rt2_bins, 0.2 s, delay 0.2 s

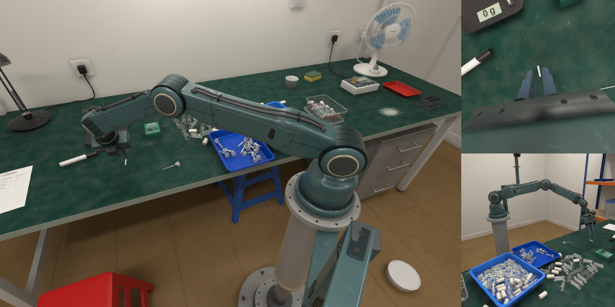R 691 4 60, 28 -36 -89, -79 -62 0, 17. Camera 55 424 624, 31 -68 -66, -91 -42 0

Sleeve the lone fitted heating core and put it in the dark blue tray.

0 128 128 128 128 128 128 215
